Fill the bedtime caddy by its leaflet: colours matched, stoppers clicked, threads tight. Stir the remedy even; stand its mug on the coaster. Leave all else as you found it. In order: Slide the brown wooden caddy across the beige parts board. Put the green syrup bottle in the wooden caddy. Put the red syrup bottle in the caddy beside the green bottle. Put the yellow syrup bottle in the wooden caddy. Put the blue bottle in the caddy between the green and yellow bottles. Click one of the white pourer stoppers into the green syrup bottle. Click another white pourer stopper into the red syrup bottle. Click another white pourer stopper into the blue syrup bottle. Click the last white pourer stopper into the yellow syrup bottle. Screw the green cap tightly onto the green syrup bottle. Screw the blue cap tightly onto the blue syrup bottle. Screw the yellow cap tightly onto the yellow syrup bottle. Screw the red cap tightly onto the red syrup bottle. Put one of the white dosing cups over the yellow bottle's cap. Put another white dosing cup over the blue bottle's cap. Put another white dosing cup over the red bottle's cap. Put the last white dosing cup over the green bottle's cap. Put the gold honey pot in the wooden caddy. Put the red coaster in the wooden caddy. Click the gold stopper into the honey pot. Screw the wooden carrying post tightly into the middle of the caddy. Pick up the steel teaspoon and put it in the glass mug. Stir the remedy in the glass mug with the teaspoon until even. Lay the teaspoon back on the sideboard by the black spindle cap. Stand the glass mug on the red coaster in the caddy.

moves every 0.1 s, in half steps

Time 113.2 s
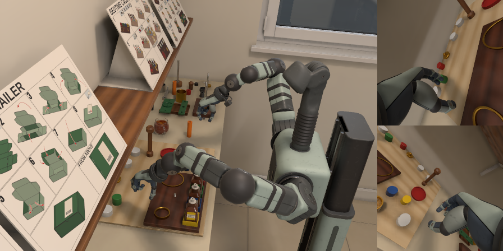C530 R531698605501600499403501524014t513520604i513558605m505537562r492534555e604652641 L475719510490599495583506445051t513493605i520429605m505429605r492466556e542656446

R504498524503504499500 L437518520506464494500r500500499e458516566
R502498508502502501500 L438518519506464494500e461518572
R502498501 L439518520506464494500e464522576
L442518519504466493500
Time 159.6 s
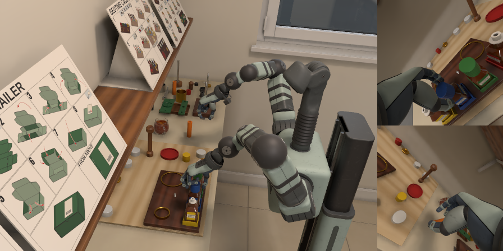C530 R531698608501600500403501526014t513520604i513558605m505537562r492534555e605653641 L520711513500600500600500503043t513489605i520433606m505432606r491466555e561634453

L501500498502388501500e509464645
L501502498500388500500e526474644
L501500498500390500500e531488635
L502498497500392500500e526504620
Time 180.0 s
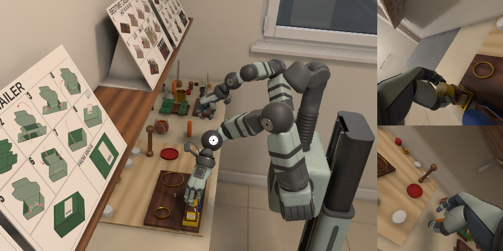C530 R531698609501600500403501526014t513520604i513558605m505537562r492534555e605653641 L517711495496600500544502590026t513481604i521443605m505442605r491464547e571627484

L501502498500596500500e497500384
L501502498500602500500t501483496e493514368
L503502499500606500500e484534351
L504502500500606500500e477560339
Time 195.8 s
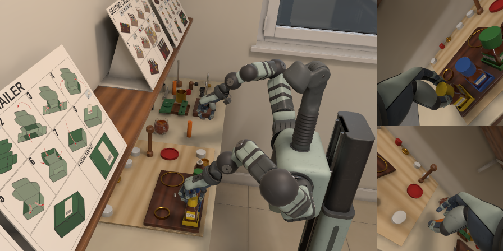C530 R531698608501600500403501526014t513520604i513558605m505537562r492534555e605653641 L517712495499600501597501475026t513481604i520442606m505441605r491464547e565648428

L502502497500598500500
L504502498500598500500
L503502499500598500500
L501502498499600502500
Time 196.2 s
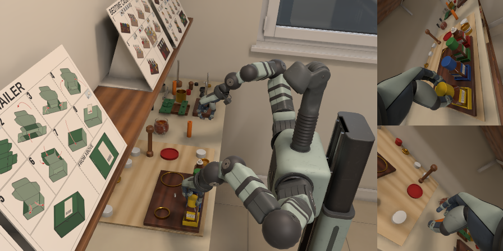C530 R531697608501600500403501526014t513520604i513558605m505537562r492534555e605653641 L518712495500600501555501417026t513481604i520442606m505441605r491464547e567664416

L501502498499598502500
L503502499500598500500
L503502499500592500500
L503502499500580500500
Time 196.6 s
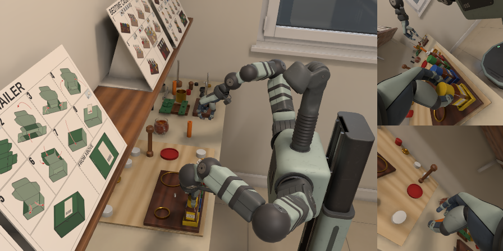C530 R531698608501600500403501526014t513520604i513558605m505537562r492534555e605653641 L518712495500600501480501402026t517481604i520442606m505442605r491464547e558659424

L503502499500564500500t497483495
L503500499499542502500
L503500499497524501500t493484495
hold
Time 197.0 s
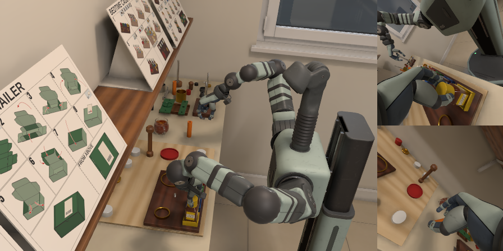C530 R531698608501600500403501526014t513520604i513558605m505537562r492534555e605653641 L518712495500600500454500411025t518480604i520442606m505442605r491464547e556656429

Lt492484495
hold
L503500499500502500500t491484495m501507498
hold
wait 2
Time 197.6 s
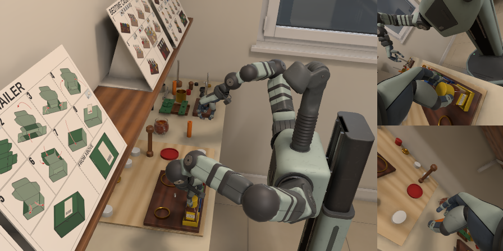C530 R531698608501600500403501526014t513520604i513558605m505537562r492534555e605653641 L518712495500600500453500412026t515481604i520442606m505442605r491464547e556655429

L502500501500508500500
L503500499500516500500
L503500499500518500500
L503500499500516500500
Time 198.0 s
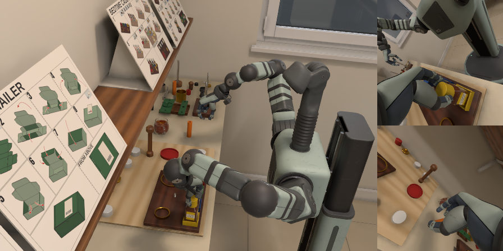C530 R531698608501600500403501526014t513520604i513558605m505537562r492534555e605653641 L518712495501600500446500416026t514481604i520442606m505442605r491464547e554654431

L503500499500510500500t493483496
hold
hold
L503500499500490500500t496491498i500505499m500503499
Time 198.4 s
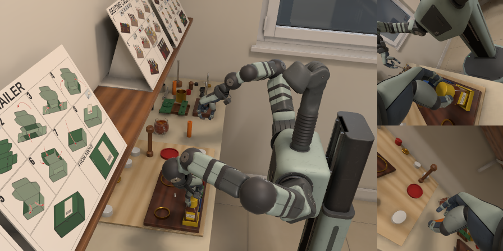C530 R531698608501600500403501526014t513520604i513558605m505537562r492534555e605653641 L518712495501600500443500418026t514482605i520442606m505443605r491464547e554653433

L503500499500478500500t500500499i500500501m500501500
L504498498500476500500i500499500m500499500
L503498499500478500500t501500500m500499500
L503498499500486500500t501500500i500499499m500499500
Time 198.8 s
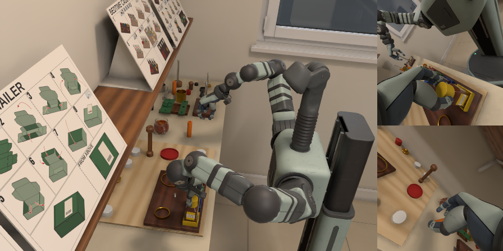C530 R531698608501600500403501526014t513520604i513558605m505537562r492534555e605653641 L518712495501600500458500409030t513483604i520441606m505441605r491464547e556656428

Lt501501500i500498500m500499500
L500498500t501505500i500495500m500495500
Lt500508500i500491500m500490500r500501504
Lt499506500m500492500r500502505
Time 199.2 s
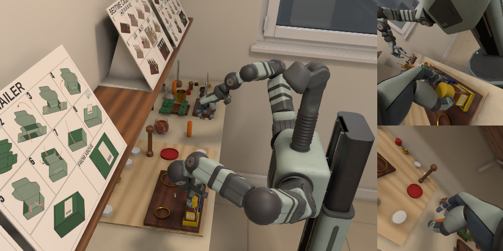C530 R531698608501600500403501526014t513520604i513558605m505537562r492534555e605653641 L518712495501600500460500408039t514488604i520436606m505436605r491464548e557656427

Lt499503500r500502506
Lt499500500r500501504
Lr500500503
hold
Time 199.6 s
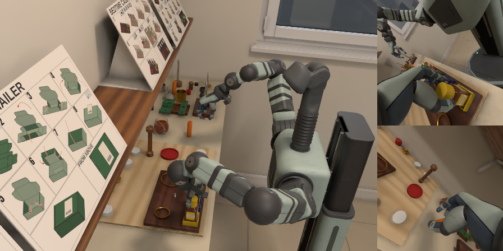C530 R531698608501600500403501526014t513520604i513558605m505537562r492534555e605653641 L518712495501600500460500408046t513490604i520431606m505431605r491466555e556656427

L502500501
hold
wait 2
R495490501 L499486502499498502500t500503500i500497500m501497500
R485482502 L495474504501496503500
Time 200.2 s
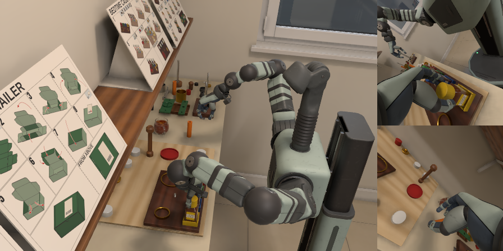C530 R531697608501600500403501526014t513520604i513558605m505537562r492534555e605652641 L518711495500600500460500408047t513490604i520430606m505431605r491466555e557656428

R473470502 L485464510501490503500m500498500
R463460503 L474464517500484504500
R459458506 L457476525500482507500
R464462506 L442494531500480507500
